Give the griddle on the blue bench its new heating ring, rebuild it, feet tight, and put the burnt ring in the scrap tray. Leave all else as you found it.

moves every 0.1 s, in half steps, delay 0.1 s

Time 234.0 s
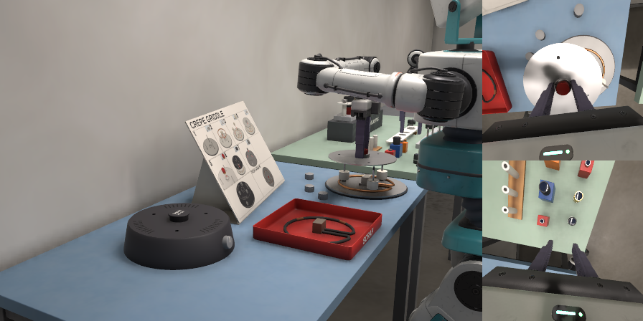C515 R655597716500600500590500456050e724539688 L594599638500600498545501589043e548533580

L528518558504500501500
L507526521
L494518502
L496506499
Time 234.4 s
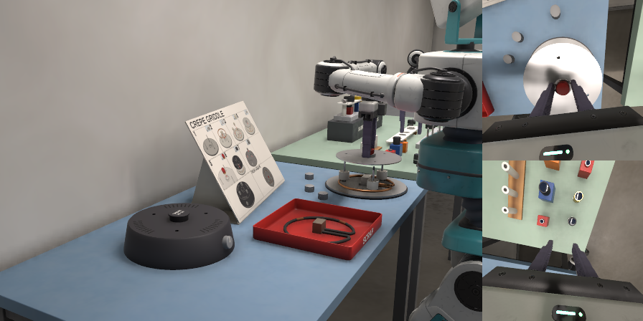C515 R655597716500600500590500456050e724539688 L601603651500600500545500589043e558536589

hold
hold
L498498501
hold
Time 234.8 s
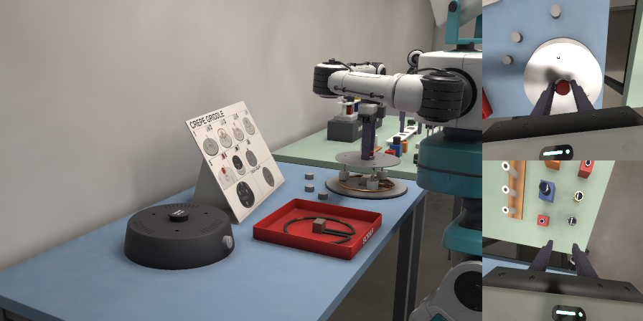C515 R655597716500600500590500456050e724539688 L600604651500600500545500589043e558536589

hold
hold
L500502500
L500508500
L499512498
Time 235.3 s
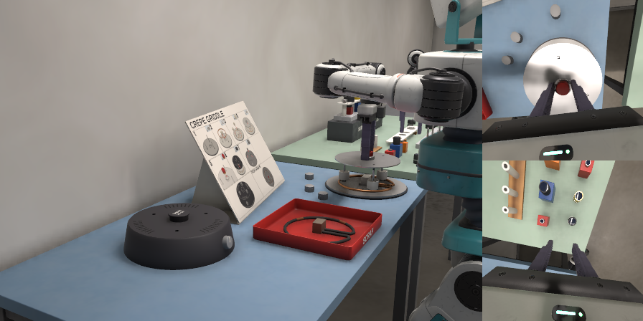C515 R655597716500600500590500456050e724539688 L600605651500600500545500589043e558536589

L499510498
L500504500
hold
hold
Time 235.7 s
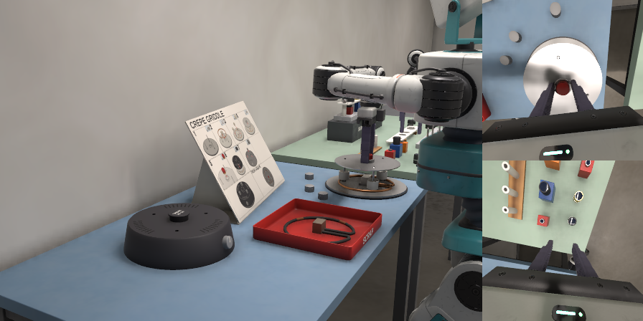C515 R655597716500600500590500456050e724539688 L600607651500600500545500589043e558538589

hold
L500524500
L500548500
L500546500e503520503
L500530500500500500518e503508503
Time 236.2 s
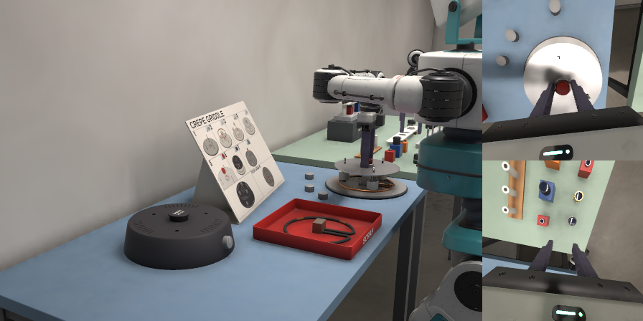C515 R655597716500600500590500456050e724539688 L600612651500600500545500589043e558541589

L502516499
L502506499
hold
hold
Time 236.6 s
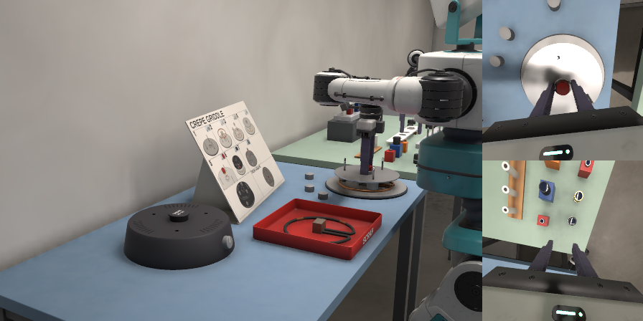C515 R655597716500600500590500456050e724539688 L600616651500600500545500589049e558542589

hold
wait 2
L500450500
L494404496500498500506
L467412471
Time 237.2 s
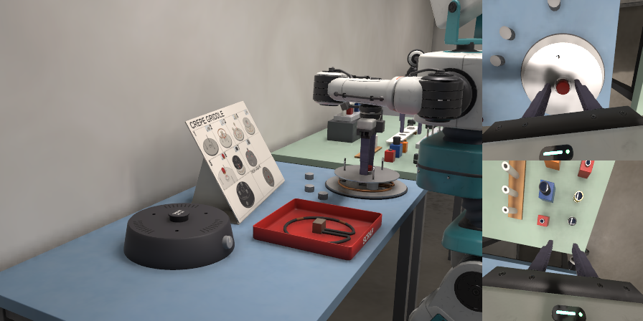C515 R655597716500600500590500456050e724540688 L600613651500600500545500589061e558540589

L437450445
L418474433e430484425
L414486428e435488421
L415492425e439496413
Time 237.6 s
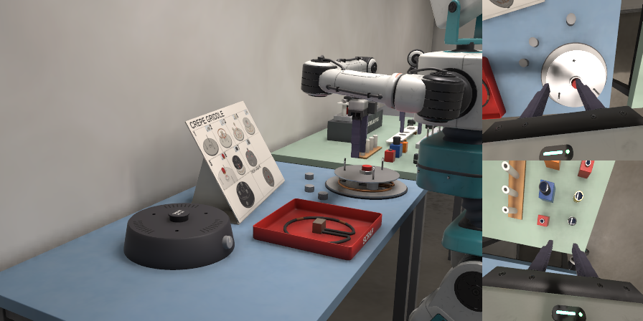C515 R655597716500600500590500456050e724539688 L589599642500600501544499590067e547533578

L415494425e446500411
L414496428e454500410
L414498428e463498409
L414498428
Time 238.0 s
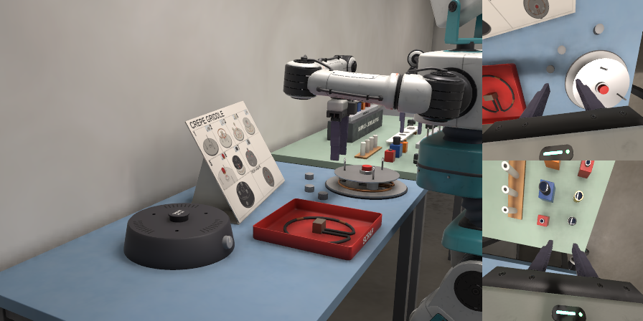C515 R655597716500600500590500456050e724539688 L570597626500600501544499590067e535533559

L416498427
L417498429498502501500
L414498428
L414498428
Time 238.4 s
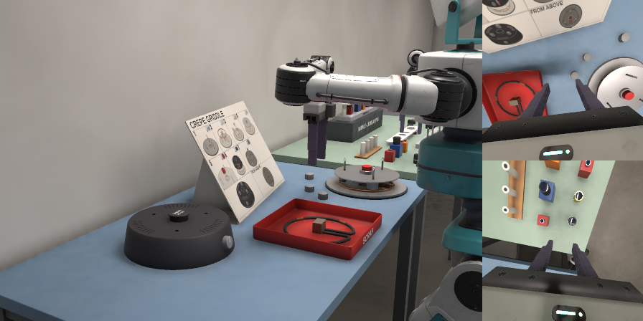C515 R655597716500600500590500456050e724539688 L552597610500600501545499589067e530534538

L416500427
L417500429e505502422
L415500430e509500427
L415500430e512500435
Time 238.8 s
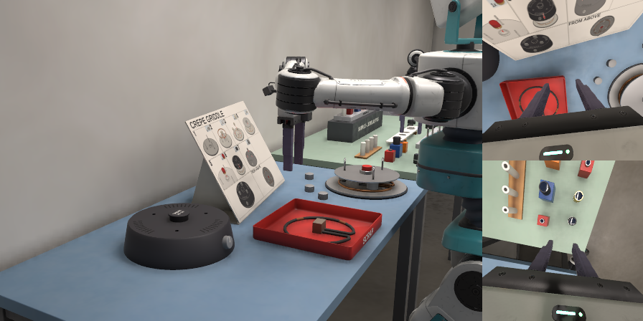C515 R655597716500600500590500456050e724539688 L534597594500600500545500589067e530535519

L416502427e514502440
L416500427e514500449
L414500428
L415500430
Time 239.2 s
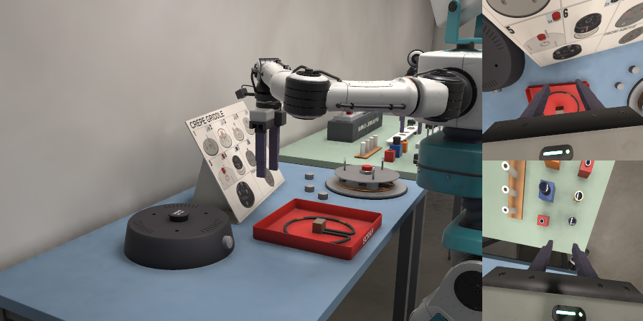C515 R655597716500600500590500456050e724539688 L515597578500600500545500589067e533536505

L417502429
L417502429
L414502428
L414504428
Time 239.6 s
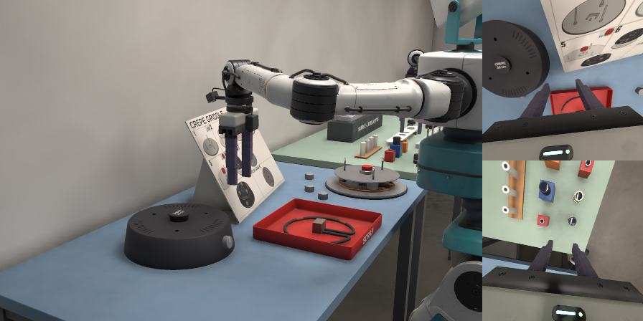C515 R655597716500600500590500456050e724539688 L497597563500600500545500589067e535537499

L415504430e500498500
L415504430e498494507
L415506432e492494520
L418512433
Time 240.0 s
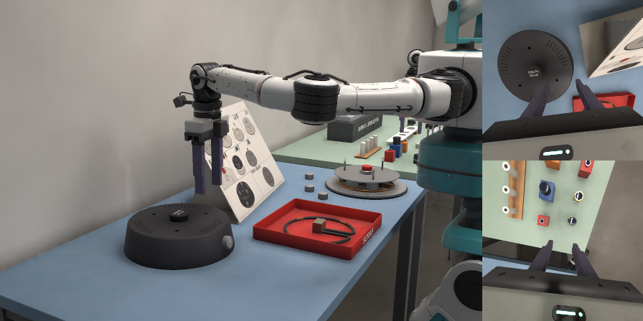C515 R655597716500600500590500456050e724539688 L478598547501600500545499589067e535537498

L427518440
L456524464
L484526491
L496516501
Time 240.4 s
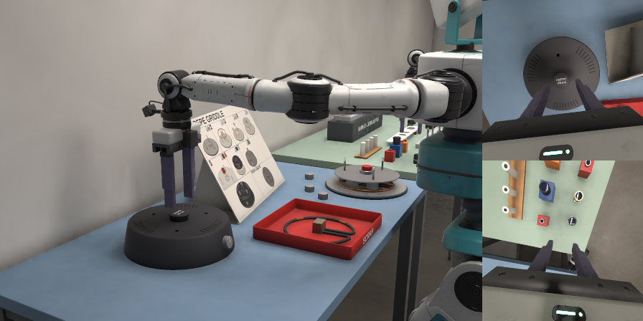C515 R655597716500600500590500456050e724540688 L464602534501600501545499589067e533538505

hold
hold
hold
L499518503
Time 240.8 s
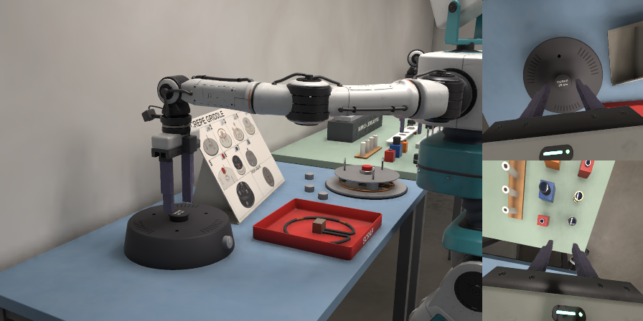C515 R655597716500600500590500456050e724540688 L464604534500600500545500589067e533538505

L498534505
L497534503
L498522501500500500460
L500512500500500500460
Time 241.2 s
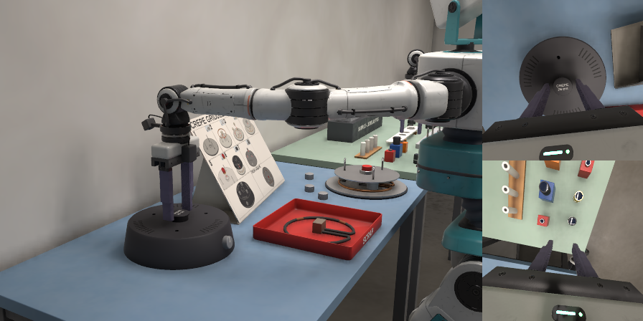C515 R655597716500600500590500456050e724540688 L463610535500600500545500589067e532540506

L501508502500500500460
L501504502500500500460
L501502502500500500490
L500502500500500500490
L500502500500500500490
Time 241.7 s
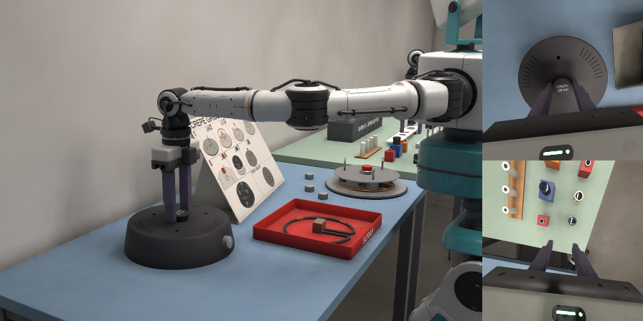C515 R655597716500600500590500456050e724540688 L463611535500600500545500589049e532541506

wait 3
L500494500
L500480500
L504442501
L512408498
L528392495e511462471
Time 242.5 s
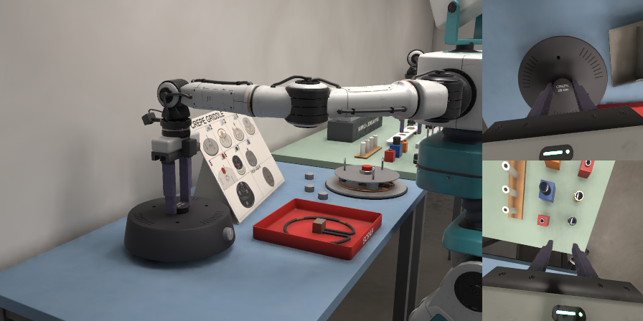C515 R655597716500600500590500456050e724540688 L464603535500600500545500589049e533539505

L545400491e519464456
L567420486
L588442480
L601464480
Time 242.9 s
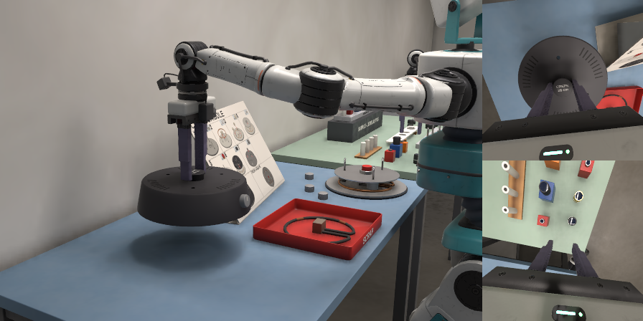C515 R655597716500600500590500456050e724539688 L475584532499600499545501589049e537533495

L608482482
L611494492
L612498506
L610498524
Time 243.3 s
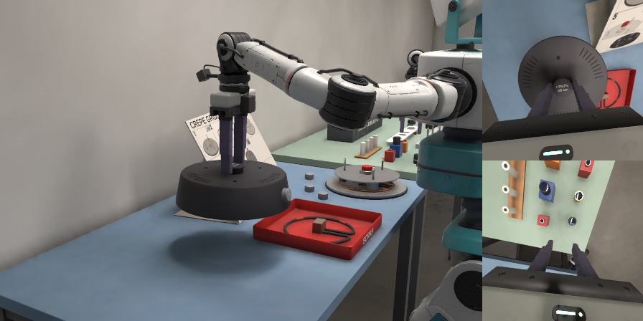C515 R655597716500600500590500456050e724539688 L498581530498600500545501589049e547535479

L605498540
L596500558
L588500571
L579500583
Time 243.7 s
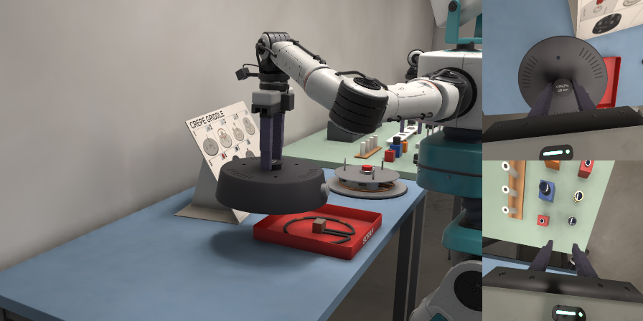C515 R655597716500600500590500456050e724539688 L520581539499600499545501589049e551536474

L573498589e462478549
L568498593
L566498594
L568500593
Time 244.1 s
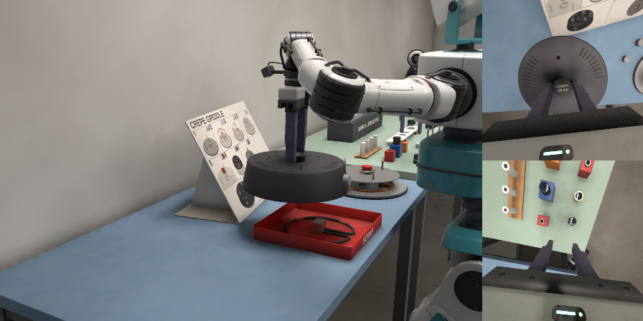C515 R655597716500600500590500456050e724539688 L535581558499600499545501589049e543532484

L568498593
L568498593
L566498594e470472599
L566498594
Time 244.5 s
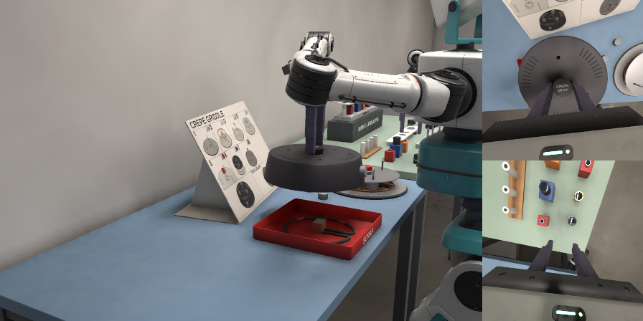C515 R655597716500600500590500456050e724539688 L549581578499600499545501589049e534528504

L565498592
L567498591
L566498594
L566498594
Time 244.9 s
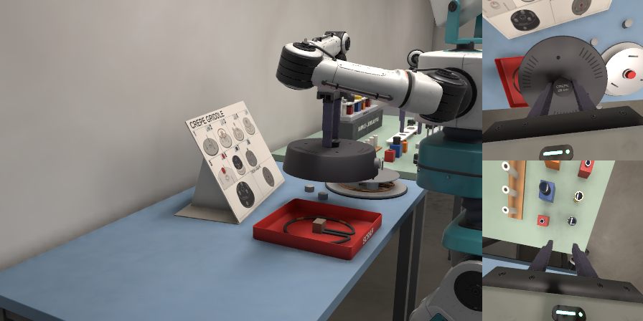C515 R655597716500600500590500456050e724539688 L562581598499600499545501589049e531523528

L565500592e522484607
L566500589e530484602
L564498590e538488599
L565498592e546490598
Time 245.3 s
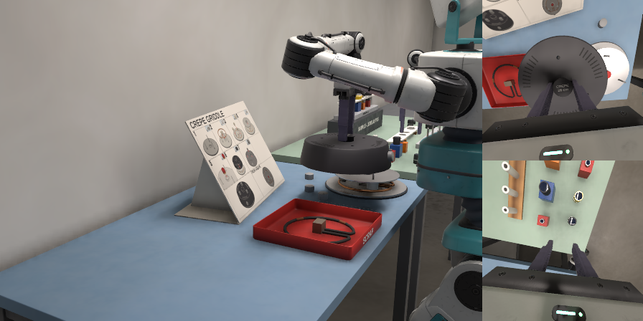C515 R655597716500600500590500456050e724539688 L577581618500600499545501589049e535520552

L565500592e551496593
L565500592e558498588
L563502593e564500584
L563504591e568504576
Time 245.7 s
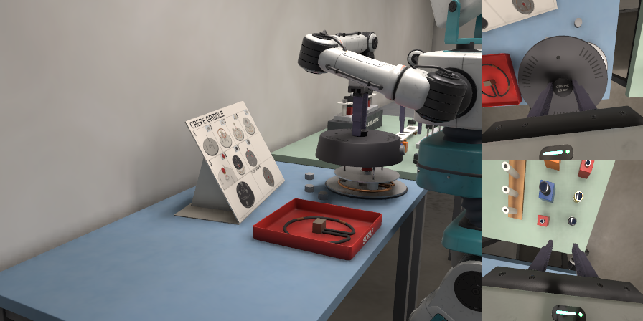C515 R655597716500600500590500456050e724539688 L591581637500600499545501589049e547519574

L557508580e567506566
L534518550e541510539
L510526518e508516510
L497518503e496510499
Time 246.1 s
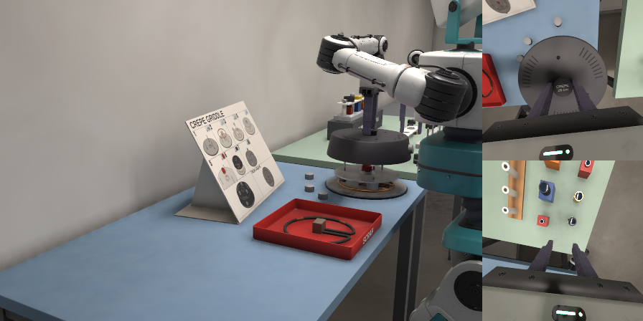C515 R655597717500600500590500456050e724539688 L600585651499600499545501589049e560520588

Le497502497
hold
hold
hold
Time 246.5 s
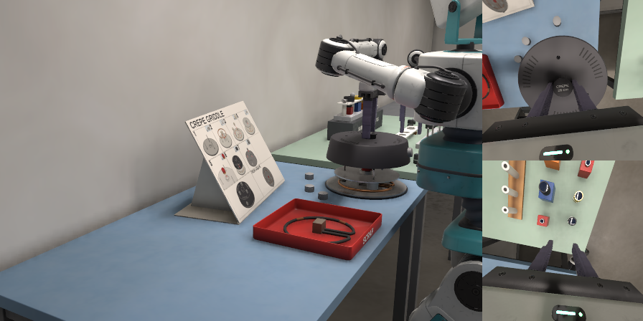C515 R655597716500600500590500456050e724539688 L600587651500600500545500589049e560521588

hold
L501502497
L501508497
L499532498
L500556500
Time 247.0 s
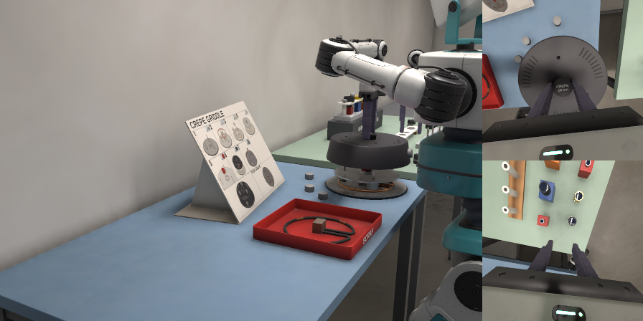C515 R655597716500600500590500456050e724539688 L600587651500600500545500589049e560522588

L500568500
L502566499e497530503
L502546499e499520503
L500526500e497510499
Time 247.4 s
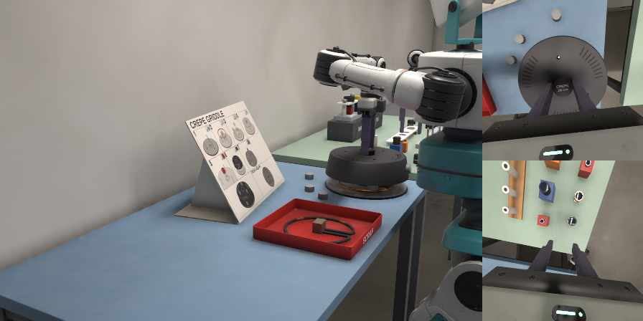C515 R655597716500600500590500456050e724539688 L600601651500600500545500589049e558529589

L500514500
L499512498
hold
L500500500
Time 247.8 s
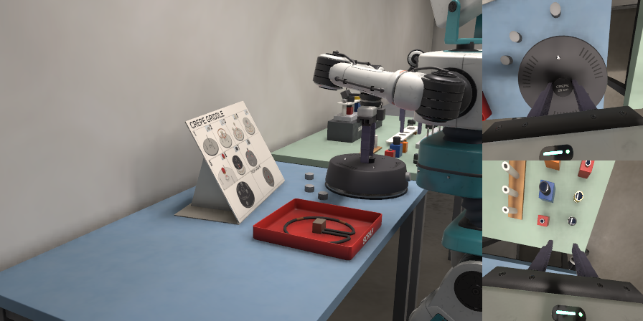C515 R655597716500600500590500456050e724539688 L600606651500600500545500589049e558531589

hold
hold
L500500500
L500506500500500500519
L500508500
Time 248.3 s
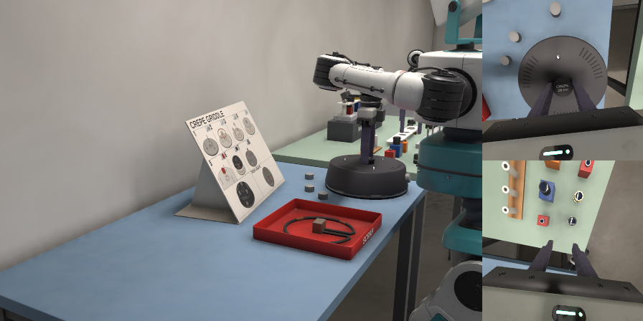C515 R655597716500600500590500456050e724539688 L600607651500600500545500589049e558531589

L502504499
hold
hold
hold
hold
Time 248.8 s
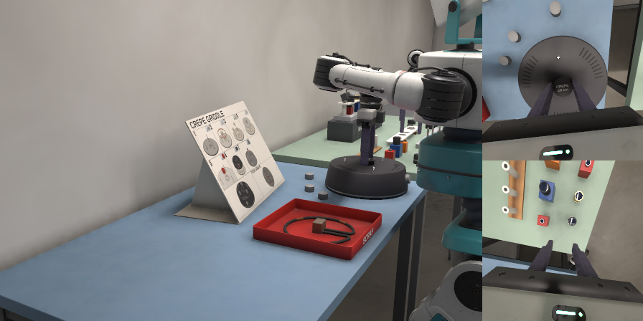C515 R655597716500600500590500456050e724539688 L600608651500600500545500589049e558532589

L500502500
hold
hold
hold
R472494480500504500495 L500470500
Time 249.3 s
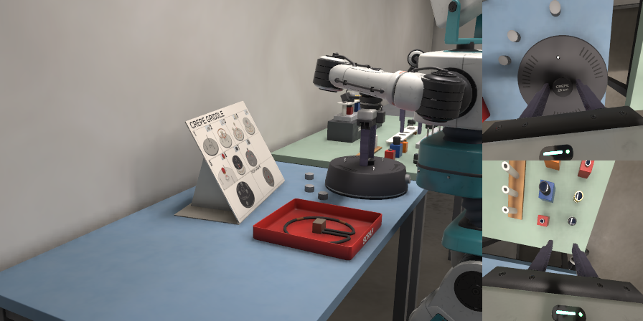C515 R655597716500600500590500456050e724539688 L600608651500600500545500589068e558532589

R443490456500510500500 L496444495500500500540
R423492442500512500500 L474440467500500500540
R415496436498512501500 L450454435500500500540e441468438
R410496434498512501500e429454528 L436470416500500500540e429478421
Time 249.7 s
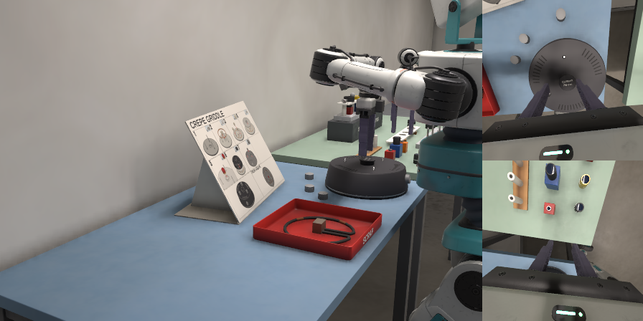C515 R642595707500600500586500450045e717535692 L596598646500600500545500589080e556528586

R409496432500514500500 L434484411499500498537e432486413
R412496433501514502500 L431494409
R412500433499514503500 L430498408
R412500433499512503500 L432500407
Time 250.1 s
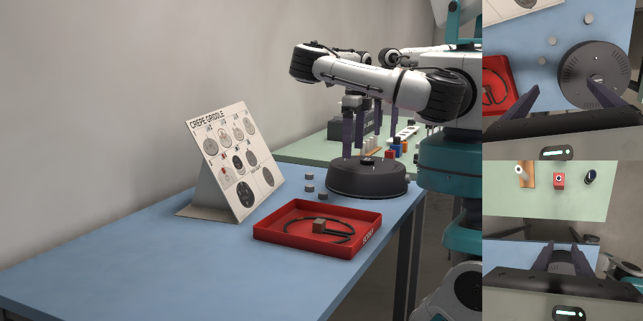C515 R623595692501600501581500441045e699525698 L582595627500600501545499589128e541524567

R410500434499512503500 L430502408
R412500433499514503500e397470495 L430502406
R412498433499514503500e396470487 L430502406
R410498435501512502500 L430502408
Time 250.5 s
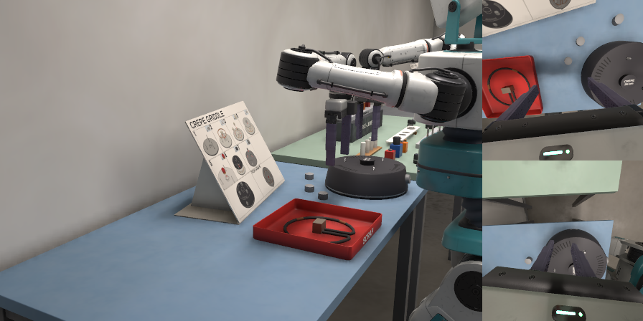C515 R603595677501600500574500433045e677519699 L567595607501600501545499589128e531526543

R410500434500512500500 L431502409e497508387
R412500435498514501500 L431502409e507506384
R412500433499514503500 L433504409
R412500435501512502500 L440508417
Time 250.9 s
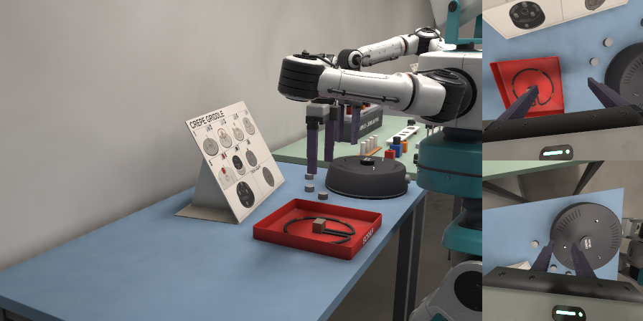C515 R584595663501600500567499426045e654515694 L552595587501600501545499589128e531528517

R412502433501512502500 L449510431
R410506434499514503500 L469508460
R413514437499514503500
R422534444501512502500e426518437 L498500501
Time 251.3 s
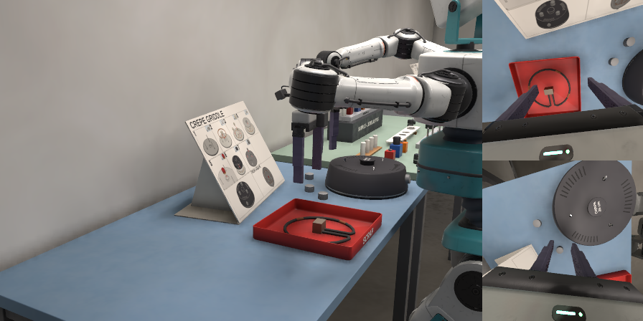C515 R565596648501600500559499420045e633516682 L543597575501600501545499589128e535532500

R436558454501512502500
R464578474501512504500
R487590494501512504500
R499576504501508502500
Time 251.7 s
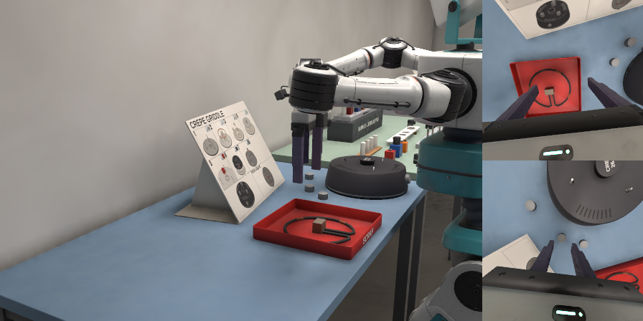C515 R554609639501600500552500414045e620523671 L543597575501600500545500589128e535532500

R501554504
R501528502
hold
hold
